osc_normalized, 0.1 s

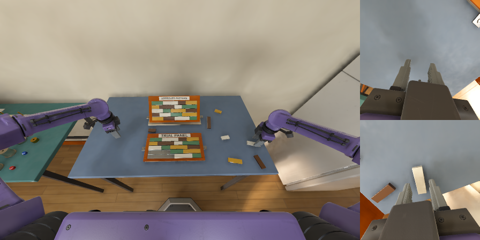R 462 -444 43, 0 0 -100, 97 -24 0, 40. L 499 364 74, 0 0 -100, -92 -38 0, 40. Base. Head 0 52. Camera 125 0 665, 62 0 -78, 0 -100 0

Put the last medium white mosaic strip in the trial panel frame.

[0.000, -0.001, -0.025, 0.000, 0.000, 0.000, 0.15, 0.000, 0.000, 0.000, 0.000, 0.000, 0.000, 0.15, 0.000, 0.000, 0.000, 0.000, 0.000]
